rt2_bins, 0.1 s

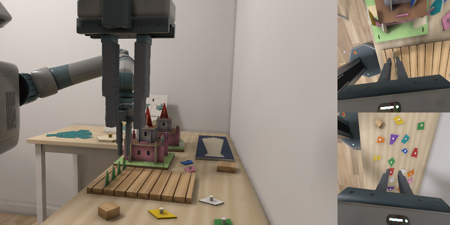R 561 -458 288, 0 0 -100, 96 -27 0, 30. L 495 109 86, 0 0 -100, 98 -22 0, 18. Base. Camera 600 -832 340, 6 99 -11, 100 -6 3

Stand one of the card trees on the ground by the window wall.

0 128 128 128 128 128 128 195 128 128 122 128 128 128 220 128 128 128
